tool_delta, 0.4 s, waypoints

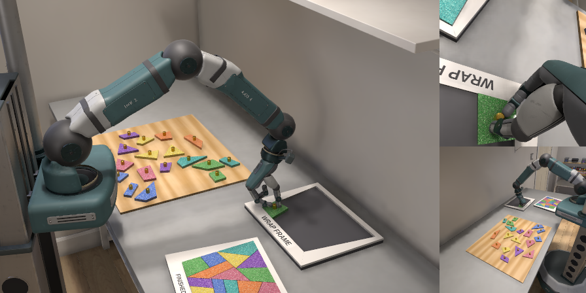R 100 959 1461, 33 94 -10, -94 32 -6, 5, tips 20 20 126, 19 41 116, 5 40 64. Base. Camera 985, -2 46 89, 100 4 0

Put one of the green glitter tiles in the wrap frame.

R500500500500500500507t500492500i500500500m500500500 B500500500
